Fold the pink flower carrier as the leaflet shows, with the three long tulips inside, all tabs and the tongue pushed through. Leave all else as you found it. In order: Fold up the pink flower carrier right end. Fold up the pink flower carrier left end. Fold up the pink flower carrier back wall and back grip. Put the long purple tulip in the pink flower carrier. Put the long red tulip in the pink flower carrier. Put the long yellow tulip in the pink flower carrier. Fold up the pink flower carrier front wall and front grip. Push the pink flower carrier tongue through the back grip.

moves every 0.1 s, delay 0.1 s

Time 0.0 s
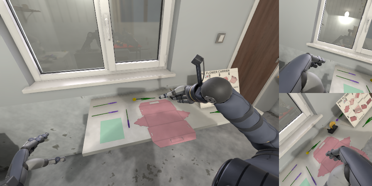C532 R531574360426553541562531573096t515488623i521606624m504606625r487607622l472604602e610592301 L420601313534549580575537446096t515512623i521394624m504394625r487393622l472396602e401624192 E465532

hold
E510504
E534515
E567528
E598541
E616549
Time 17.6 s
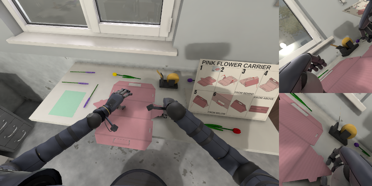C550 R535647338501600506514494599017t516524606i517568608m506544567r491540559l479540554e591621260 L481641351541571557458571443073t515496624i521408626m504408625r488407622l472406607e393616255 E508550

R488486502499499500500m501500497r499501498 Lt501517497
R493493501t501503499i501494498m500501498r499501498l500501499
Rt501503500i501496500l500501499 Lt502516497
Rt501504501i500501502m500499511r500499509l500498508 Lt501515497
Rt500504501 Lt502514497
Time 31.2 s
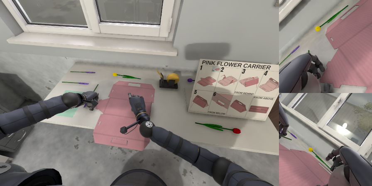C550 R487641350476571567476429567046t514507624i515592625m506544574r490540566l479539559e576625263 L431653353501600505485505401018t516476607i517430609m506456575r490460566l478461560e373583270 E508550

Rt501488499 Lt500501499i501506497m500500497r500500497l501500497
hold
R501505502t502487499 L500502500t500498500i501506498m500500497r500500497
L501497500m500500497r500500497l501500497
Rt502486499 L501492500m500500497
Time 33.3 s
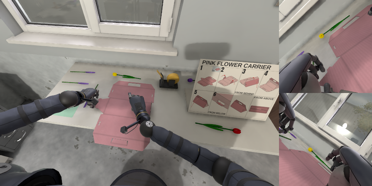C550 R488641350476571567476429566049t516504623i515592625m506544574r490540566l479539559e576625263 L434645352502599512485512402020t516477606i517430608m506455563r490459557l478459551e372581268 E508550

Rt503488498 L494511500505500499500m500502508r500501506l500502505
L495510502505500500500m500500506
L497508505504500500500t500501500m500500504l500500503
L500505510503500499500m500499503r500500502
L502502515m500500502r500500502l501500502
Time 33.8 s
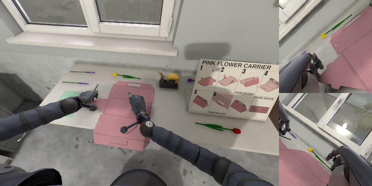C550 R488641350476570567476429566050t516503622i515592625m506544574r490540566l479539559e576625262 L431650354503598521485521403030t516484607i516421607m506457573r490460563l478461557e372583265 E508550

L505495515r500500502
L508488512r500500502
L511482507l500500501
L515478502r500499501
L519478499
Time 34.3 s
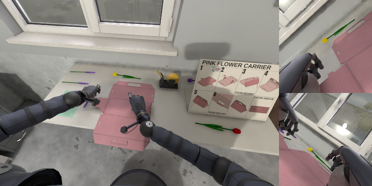C550 R488641350476570567476429566050t516503622i515592625m506544574r490540566l479539559e576625262 L436644359504598522486522404031t516484607i516421607m506457574r490460565l479461559e374585269 E508550

L522481498
L525486497
L528491496e511511512
L529497496e514514513
L529503496t501500500e516518511
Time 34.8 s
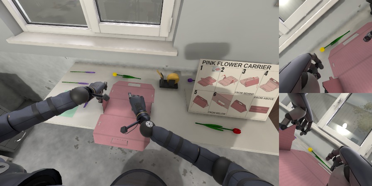C550 R488641350476570567476429566050t516503622i515592625m506544574r490540566l479539559e576625262 L449636358504597522486522404031t515484607i516421607m506457574r490460566l479461559e378589274 E508550

L528509496e518520509
R500503500 L526513496e518520507
R501497498 L522518496e517518505
R502488497 L518520497
R505479494 L514519498
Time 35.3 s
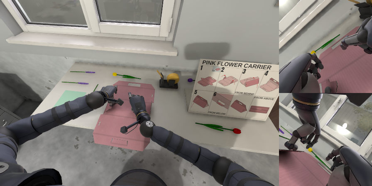C550 R488640349476571567476429567057t518496621i515592625m506544574r490540566l479539559e576625262 L463643356503598522486522404031t516484607i516421607m506457574r490460566l479461559e388599279 E508550

R507475492t498504502 L510517498
R504484495t497509503 L506510499
R501495499t497510503 L502504499
R500500500t498505502
Rt499502501 Lt500501500
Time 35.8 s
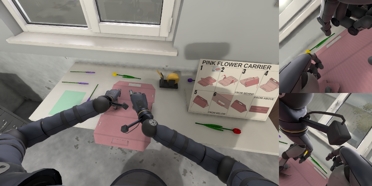C550 R490632347476571567477429567052t516501624i515592625m506544574r490540566l479539559e580624263 L467648355503598522486522404030t516484607i516421607m506457574r490460566l479461559e392604279 E508550

hold
Rt500499500i500502500
Rt500495500i500506500
Rt500490499i500511499
Rt500488499i501511499
hold
Rt500495499
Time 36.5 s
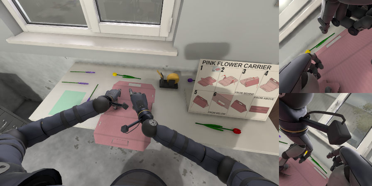C550 R490632347476571567477429567066t515492624i515603624m506544574r490540566l479539559e580624263 L467648355503598522486522403030t516484607i516421607m506457574r490460566l479461559e392604279 E508550

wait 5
Lt500502500
hold
Rt500508502i499497501
R500501498500501500500t500516502i499488501
R501502496501502500500t500516501
R501503495502502500500t500511500i500489500
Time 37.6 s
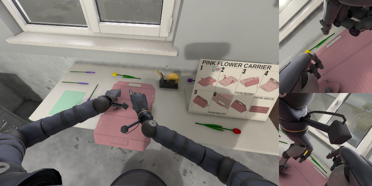C550 R490632346477571567477429567056t515498625i515595626m506544574r490540566l479539559e579624262 L467648355503598522486522403031t516485607i516421607m506457574r490460566l479461559e392604279 E508550

R501503496502502501500t500509499i500491499 L500500500
R501503496t500512500i500490500 L506491499
R501503495501501500500t500506500i500489500 L513481498
R502503495502502500500t500505500i500495500 L514476498t499500500
R501503495502502501500t500503500i500496500 L510475499t500499500
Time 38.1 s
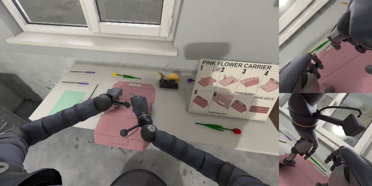C550 R491634344479568570480427565034t515513624i515580626m506544574r490540566l479539559e579626258 L471643354504598522486522404032t516486607i516421607m506457574r490460566l479461559e394604280 E508550

R501503496502502501500 L502477500
R501503496502502500500t500499500 L493479501
R500504495501502500500t501504499i501494499m500500499r500500499l500500499 L484486502
R500503495501502500500t500501500i500499500m500500501r499500500l500500501 L478492504e482483495
R501503496502502500500t500504500i500496500m500499500l500501500 L476498504
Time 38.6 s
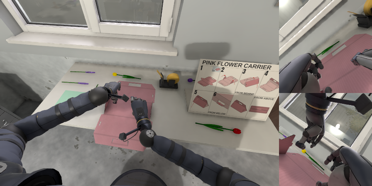C550 R491636341481566573483425564028t515516624i515575625m506544574r490540565l479539559e577628254 L467633355503598522486522404031t516485607i516421607m506457574r490460566l479461559e392601282 E508550

R501504496502502501500t500499500i500503500m500500501r500500501l500500501 L476502504
L480503503
R500500499t500499500 L484502502
L487501502
L489499502
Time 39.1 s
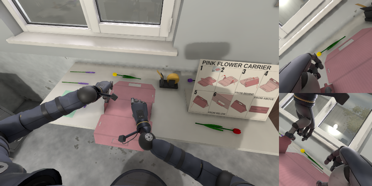C550 R492637340482564574485423562029t515516624i515577625m506544575r490540566l478539560e576629252 L456633357503598522486522404031t516485607i516421607m506457574r490460566l479461559e383594278 E508550

L494499501
hold
L500500500
hold
L502500500t500498499i500504500
L515499503t501489499i501512500
R499500500t500504500i500497500 L530498508499500501500t501489499
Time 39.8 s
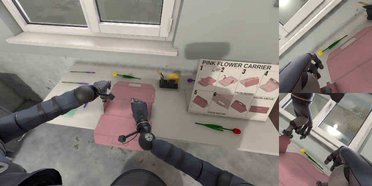C550 R492637340482564574485423563029t515516624i515578625m506544575r490540566l478539560e576629252 L454633357504598522486522404030t516484607i516422607m506457574r490460566l479461559e382592277 E508550

R491504503t500505500i500490500e492501506 L535501518498500501500t500498500i500501500
R481508506t500505500e482502509 L533504526497500501500t500498499i500501499m500500498r500500498l500499498
R476509507t500504500i500496500e477502508 L529506531497500500500t500502500i500503500m500500501r500500501l500500501
R476509506t500504500i500498500e477501507 L527507533497500500500t501499500m500500501r500500501
R481509504 L525507534497500501500t501497500m500500501r500500501
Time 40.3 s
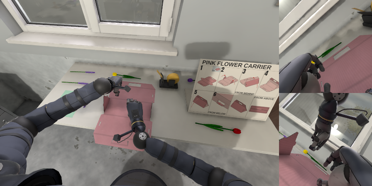C550 R484639342482564574485423563020t515522624i515569625m506544575r490540566l478539560e570629255 L471634368503598517485518403017t516476606i517431607m506457573r490460565l478461558e399601290 E508550

R486511503t500501500 L524509535497500501500t500499500i500501500l501500500
R492512502t500505499i500494499m500500498r500500498l501500498 L521513537496500500500t500497499i500503499m500500499r500500499l501499499e534496523
R496512501t500501500i499500500m500500499r499500500l501500500 L516516539496500500500t499500500i500501500m500499500r500501500e535493523
R498508500t500505499i500496499m500500499r500500499l500500499 L513517541496500501500t500498499i500503499m500500499r500500499e538491521
R500504499t501505499i501494499m500500497r500500497l500500498 L512518540496500501500t501499501i500499501m500500501r500500501e540490520
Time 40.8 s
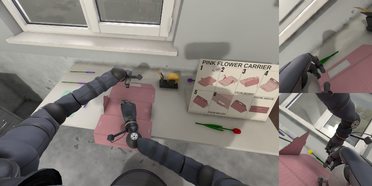C550 R478645344482564575485423562011t515529623i515566625m506544573r490540565l479539559e562630256 L483641388501600509485509402013t517474606i518435607m506457574r490460566l479461559e419600304 E508550

Rt500495501i500501500m500500501r500500501l500500501 L507512526i500499500l500500501
Rt500493502r500500501l500500501 L501505509
Rt499490502i499505501
Rt499489503
Rt500489502
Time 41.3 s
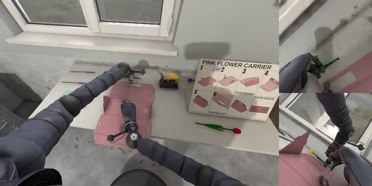C550 R477646344482564575485423562009t515531623i515567625m506544574r490540566l478539560e562630256 L486646399500600505485505401013t518473607i518434607m506457574r490460567l479461560e431597310 E508550

Rt500488502 L501500500499500500500
Rt500488502 L501505500r500500499
Rt500487502 L504514500
Rt500486502 L505520499
Rt500485502 L504518499
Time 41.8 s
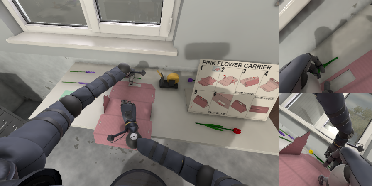C550 R477645344482564575485423562011t515530624i515568625m506544574r490540566l478539560e562630256 L487649399501600505485505401012t518473607i518434607m506457574r490460566l479460560e432597310 E508550

L502512500
Rt499484502 L500506500
hold
Rt499484501
Rt499483501 Lt500495500i500505500
hold
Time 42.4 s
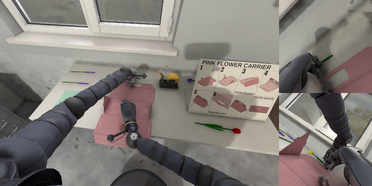C550 R477645344482564575485423562012t515528624i515568625m506544574r490540566l478539560e562630257 L488653399501600505485505401012t517472606i518434607m506457574r490460566l479460560e434599310 E508550

Rt499483501
Rt499483501 Li501505500
Rt499482501 Li501505500
Rt499482502 Lt501498501
Lt500497501i500504501
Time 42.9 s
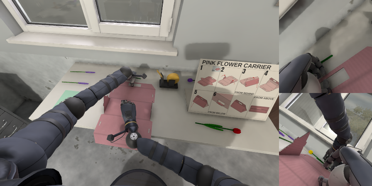C550 R477645344482564575485423562014t515527624i515568625m506544574r490540566l478539560e562630257 L488653399501600505485505401004t517468605i519441607m506457574r490460566l479461560e434599310 E508550

Rt499482502 Lt500497501i499499500
R501506500 Lt500497501
Lt501497500i500499500
Rt499482501
Lt500497501
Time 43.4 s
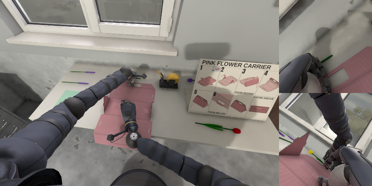C550 R477645344482564575485423562014t515527624i515568625m506544574r490540566l478539560e562630257 L488653399501600505485505401000t517463605i518442607m506457575r490460566l479461560e434599310 E508550

Rt499481501 Lt500502501
Rt499481502 Lt500498499i500504499m500500499r500500499l500500499
Lt501493496i501508496m500500497r500500497l500500497
Rt499481502 Lt502489494i502511494
L499502500501500500500m500500497r500500497
L499496499503500500500m500500497r500500497l501499498
L498489498504500499500m500500497l501499498
Rt499480501 L498484497506500499500m500500497r500500497l501499498
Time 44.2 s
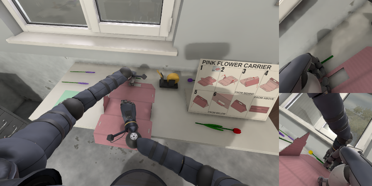C550 R477644344481564575485423562014t515526625i515568625m506544574r490540566l478539560e562630256 L488652399501600508485508402000t517463606i518442608m506456570r490460562l479460556e433599309 E508550

L498482496508499499500m500500497r500500497l500500498
R501507500 L498480494510499498500
L498478492511500498500m500500497r500499497l500500498
L498477490512500498500
L498477488512500498500m500500497l500499498e480504489
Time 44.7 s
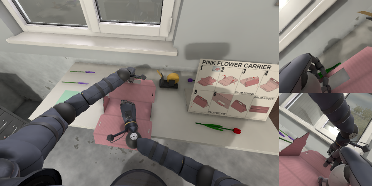C550 R477644344481564575485423562015t515526625i515568625m506544574r490540566l478539560e562630256 L488640397504596526486527405000t518463606i518442607m506456566r490459558l479459553e425602305 E508550

L497477486512500498500
L498482488510500498500t501489493m500499498r499499499
L499492493505500499500
L499502500498500500500t500494496i501506497r500499500
L500511504490500502500t500499500i500501500m500501501r501501500
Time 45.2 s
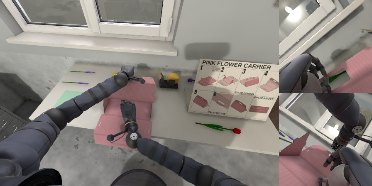C550 R477644344481564575485423562015t515526625i515568625m506544574r490540566l478539560e562630256 L487631393506591542487542410000t518463606i518442607m506456563r490458556l478459552e417604300 E508550

Rt499480500 L500516506485500503500t500501500i500499500
L500517507483500503500t500504501i500498500
L500516507483500503500t500503501i500501499
Rt499481501 L501515507483500502500t500503500i500500499
L501513508484500502500t500508500i499494499m500500503r500501502l500501501
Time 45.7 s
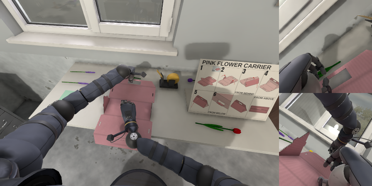C550 R477644344481564575485423562015t515525624i515568625m506544574r490540566l478539560e562630256 L487639395502599514485514402002t518465607i518440608m506457564r491459556l478459552e424600307 E508550

L501512509484500503500t499516500i498485500m500500506r499499505
L501510507487500502500t498516501i498485500m500500506r499500505l500502505
Rt499482501 L501505504494500501500t498512501m500500506r499500504l500500504
Rt499483502 Lt498505500m500500505l500501503
Rt498483502 Lr500500502l500500502
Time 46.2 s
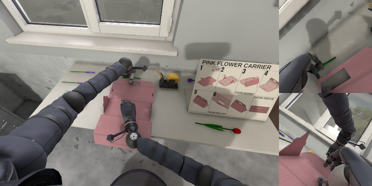C550 R477644344481564575486423562015t515525624i515568625m506544574r490540566l478539560e562630256 L488644397499600493485493401027t516482607i516424607m506457571r490460562l478460556e435594313 E508550

Lt500501499i500499500r500500502
Lt501501500r500500502l501500502
Lr500500502
Rt499483501 Lr500500502l501500502
hold
L500501501
hold
L500501501
L499502501499500500500t499503502i499497502
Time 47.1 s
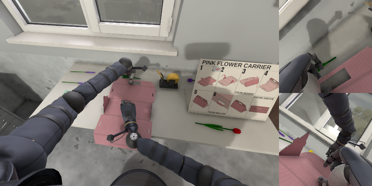C550 R477644344481564575485423562015t515526624i515568625m506544574r490540566l478539560e562630256 L488644397499600493485493401029t516484607i516423607m506457574r490460566l479461559e435594313 E508550

Rt499484501 L498506499497500500500
L496511496494500501500t499503502i499497503
Rt499484502 L495512494494500501500t500503504i500498504
L495509493495499501500i500498504
L495506490496500500500
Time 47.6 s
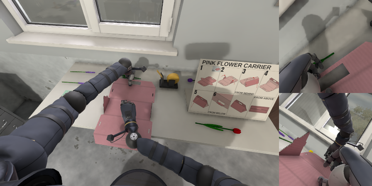C550 R477645344481564575485423562015t515526624i515568625m506544574r490540566l478539560e562630256 L486648395498599487485486402035t515487610i515419611m506457574r490460566l479461559e436594313 E508550

L496502488497501500500t500502503i500498504
L496494487498503500500t499501503i500498503
L495484488498505499500t500502504i500497504e482496499
L494474490497509499500t500504507i500496506e482490502
L493467492496512498500t500502504i500498504e484487503
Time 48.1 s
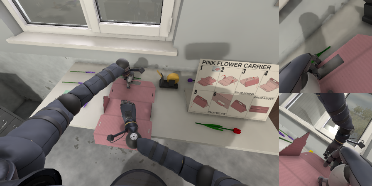C550 R477645344481564575485423562014t515526624i515568625m506544574r490540566l478539560e562630256 L484646388497598482481482403040t515490615i515415617m506457574r490460566l479461559e429595311 E508550

L492466490496514497500t500505506i500496507
L490468488497515497500i500500505
L488472486498516497500t500507504i501494504
L487476485499517496500t501502502i501503503
Rt498483501 L486480483499517496500t503509501i501498501
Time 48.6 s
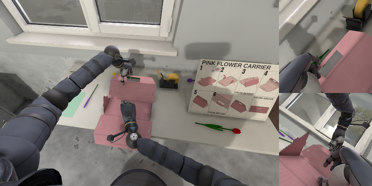C550 R477645344481564575485423562014t515526624i515568625m506544574r490540566l478539560e562630256 L479628382496598478455479413052t515497623i515404625m506457574r490460566l479461559e419589311 E508550

L485482482498516496500t500505500i500504501
L485484481498516496500t499510499i500497499
L484486481499517496500t498504500i500501500
L484489481499517496500t499507499i500496499
L484491481498516496500t500501500i500502500
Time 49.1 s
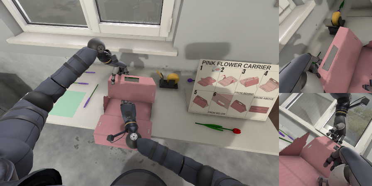C550 R477645344481564575485423562014t515526624i515568625m506544574r490540566l478539560e562630256 L471617371497598479428483432065t515508624i515399625m506457574r490460566l479461559e407587307 E508550

L485495481498516496500t500503499i500499500
L486499482499516497500i500501500
L487503483499516497500i500501500
L487507484499515496500i500503501
L488511485499513497500i500503501
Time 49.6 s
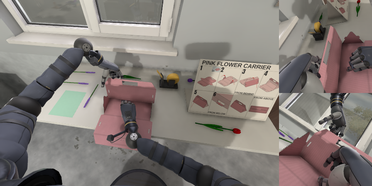C550 R477645344481564575485423562014t515526624i515568625m506544574r490540566l478539560e562630256 L463615361496598478410487458069t515511623i515398624m506457574r490460566l479461559e400588301 E508550

L490515486499511498500i501504501
L492518487498508499500i501504501m500499502
L494516489499505499500i500497500
Rt499483501 L496514488499503499500i500495499
L497512489i500495498
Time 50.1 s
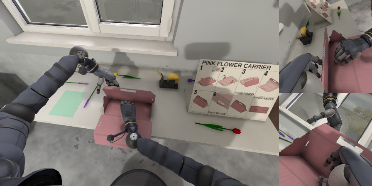C550 R477645344481564575485423562015t515526624i515568625m506544574r490540566l478539560e562630256 L458622353497598478403491476068t515512623i515401625m506456574r490460566l479461559e395590296 E508550

L498510490500501500500i501496498
L499508490i501498499
L499506490i501500500
L498505491i501503501
L499504494i502506502
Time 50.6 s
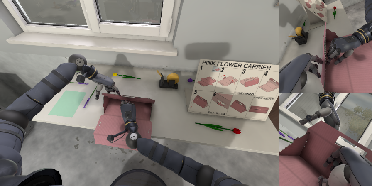C550 R477645344481564575485423562015t515526624i515568625m506544574r490540566l478539560e562630256 L457626347497598479403492477072t515512623i514394623m506456574r490460566l479461559e391592291 E508550

L500503497i503508503
Li503510504
Rt499484501 L500502499i504512504
L500501502i504513504
L500499506i505513504
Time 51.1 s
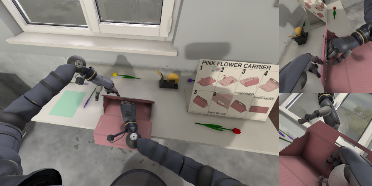C550 R477645344481564575485423562015t515526624i515568625m506544574r490540566l478539560e562630256 L457626345498598479403493476071t515512623i513396624m506456574r490460566l479461559e390592289 E508550

L500497508
L501496508
L501497506
Li499495499
Li498488497
